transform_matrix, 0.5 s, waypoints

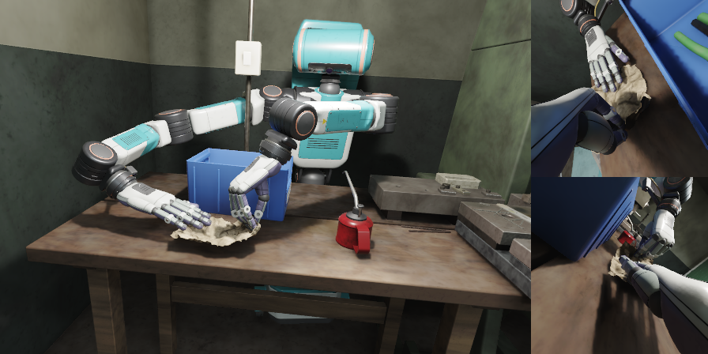R 572 -447 700, 7 29 -95, 27 92 30, 27, tips 56 104 74, 27 141 91, 5 150 97, -18 142 92, -39 120 81. L 623 -267 762, 13 19 -97, -9 98 18, 0, tips 14 -47 121, 22 -56 121, 4 -55 122, -13 -51 119, -28 -54 107. Camera 1205 -301 1036, -95 9 -29, 7 100 5
right matrix: -0.961 0.266 0.072 0.572 0.276 0.916 0.290 -0.447 0.011 0.299 -0.954 0.700; gripper: 0.027; thumb: 0.056 0.104 0.074; index: 0.027 0.141 0.091; middle: 0.005 0.150 0.097; ring: -0.018 0.142 0.092; little: -0.039 0.120 0.081
left matrix: -0.988 -0.085 0.131 0.623 -0.059 0.980 0.191 -0.267 -0.144 0.181 -0.973 0.762; gripper: 0.000; thumb: 0.014 -0.047 0.121; index: 0.022 -0.056 0.121; middle: 0.004 -0.055 0.122; ring: -0.013 -0.051 0.119; little: -0.028 -0.054 0.107

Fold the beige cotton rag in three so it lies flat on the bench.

right matrix: -0.959 0.268 0.093 0.572 0.284 0.901 0.328 -0.457 0.004 0.340 -0.940 0.684; middle: 0.005 0.150 0.096; little: -0.040 0.120 0.082
left matrix: -0.988 -0.085 0.131 0.623 -0.059 0.980 0.191 -0.268 -0.144 0.181 -0.973 0.762; thumb: 0.019 -0.072 0.107; index: 0.020 -0.042 0.117; middle: 0.005 -0.050 0.119; little: -0.028 -0.053 0.107
